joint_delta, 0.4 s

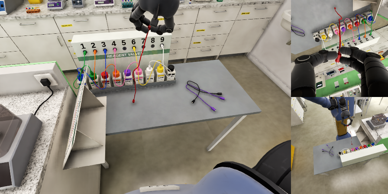R joints 146 42 -112 139 -71 3 123, 626 -167 1279, 58 4 -81, 37 88 31, 4, tips 0 -16 158, 15 9 160, -15 11 160. Torso joints 696. Base. Camera 129 -25 1508, 62 -16 -77, -25 -97 0

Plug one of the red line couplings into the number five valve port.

R480498495503503483497496t500512493i500491495m500490494 B500500500
